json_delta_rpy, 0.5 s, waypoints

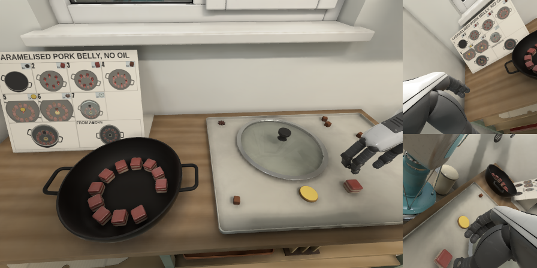R 294 -496 102, -5 -11 -99, 35 93 -12, 39, tips 15 19 124, 21 74 126, 4 74 125. L 410 330 264, 0 0 -100, -100 0 0, 96, tips 15 12 123, 21 -106 124, 4 -106 125. Base. Head -26 42. Camera 217 -36 437, 67 -32 -66, -43 -90 0

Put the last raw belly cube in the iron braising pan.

{"right": {"position": {"x": -3.7, "y": -14.3, "z": -13.3}, "rotation": {"roll": -0.5, "pitch": 0.1, "yaw": -0.5}, "thumb": {"thumb_x": 0.1, "thumb_y": -0.1, "thumb_z": 0.0}, "index": {"index_x": 0.0, "index_y": 0.1, "index_z": 0.0}, "middle": {"middle_x": -0.9, "middle_y": -0.5, "middle_z": -0.1}}, "left": {"position": {"x": 0.2, "y": 0.1, "z": -0.1}, "rotation": {"roll": -0.3, "pitch": 0.0, "yaw": 0.0}}, "base": {"forward": -0.1, "left": -0.3, "turn_left": 0.0}, "head": {"pan": 0.2, "tilt": 0.1}}
